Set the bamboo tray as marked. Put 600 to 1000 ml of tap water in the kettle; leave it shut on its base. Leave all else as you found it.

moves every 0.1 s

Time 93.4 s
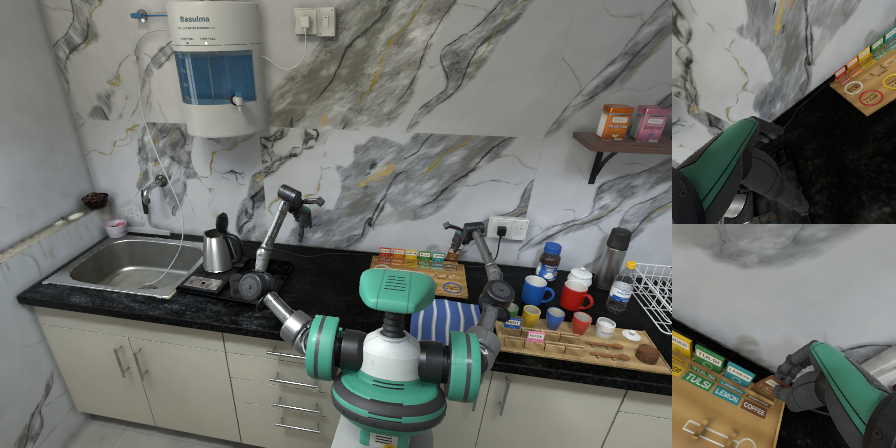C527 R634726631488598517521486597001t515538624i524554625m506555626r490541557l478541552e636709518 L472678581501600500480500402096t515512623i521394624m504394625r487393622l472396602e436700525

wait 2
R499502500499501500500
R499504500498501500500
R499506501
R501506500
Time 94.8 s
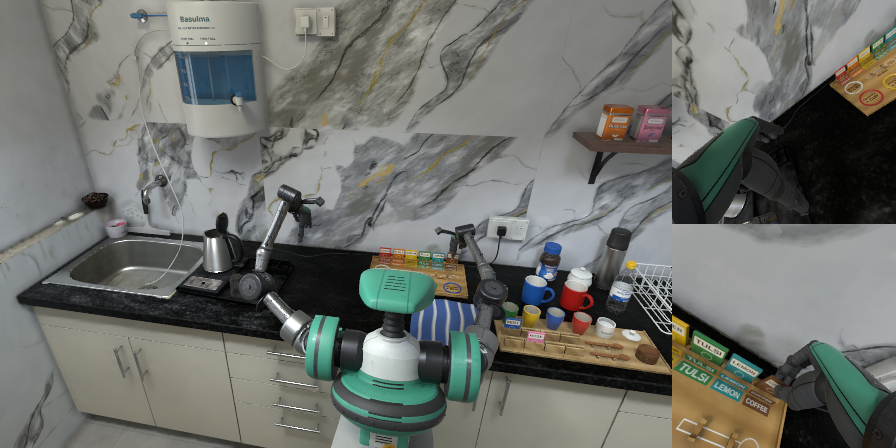C527 R633734633500599511523489597001t515538625i523554626m506554625r490542557l478541552e632710521 L472678581501600500481500402096t515512623i521394624m504394625r487393622l472396602e436700525

R497505502
hold
hold
hold
Rt500503499i500498499m500498499
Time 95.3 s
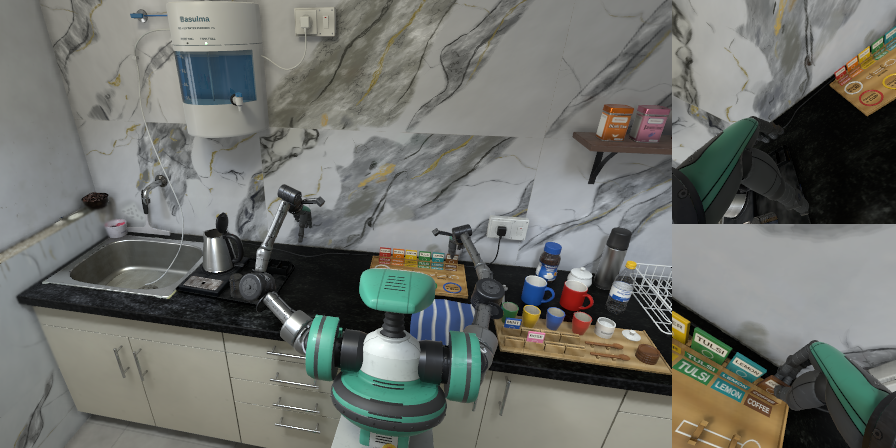C527 R632735633503599510523489597001t514538625i523554626m506554625r490542557l478541552e630710522 L472678581501600500480500402096t515512623i521394624m504394625r487393622l472396602e436700525

Rt500501500i500500501m500499500
Rt500499500i500501500m500501500
Rt500498500i500502500m500502500
Ri500502499m500503499
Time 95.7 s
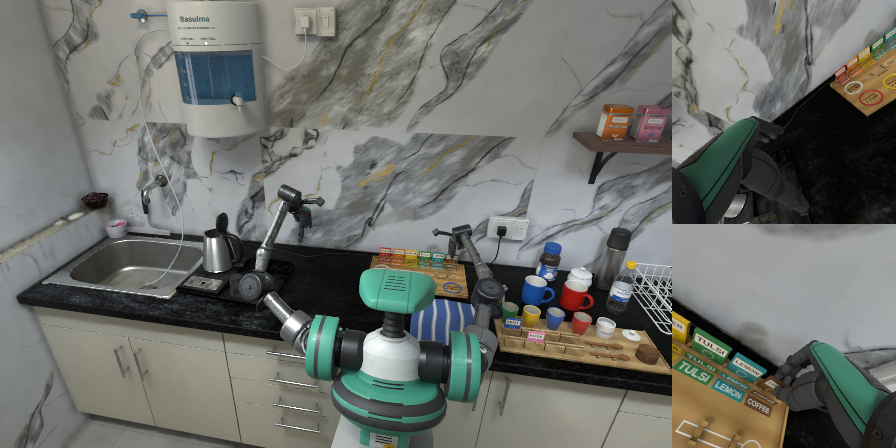C527 R632735633503599510523489597004t514536625i523555626m506556626r490542557l478541552e630710522 L472678581501600500480500402096t515512623i521394624m504394625r487393622l472396602e436700525

Rt500497500i500503500m500503500
Rt500493500i500509500m500508500r500499502l500499502
Rr500497503l500500503
Rr500499506l500499504
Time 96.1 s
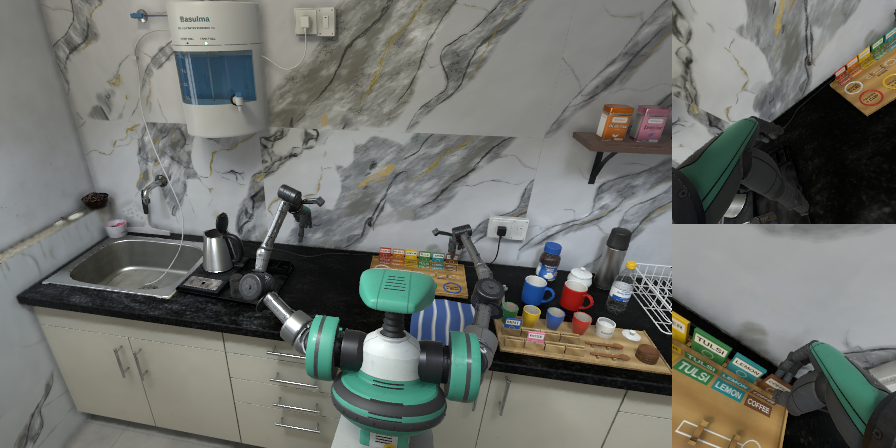C527 R632735633503599510523489597017t514530625i523563626m506563625r490541559l478541554e630710522 L472678581501600500480500402096t515512623i521394624m504394625r487393622l472396602e436700525

Rt501498500r500500505l500500503
hold
Rr500500502l500500502
R500494500r500500502
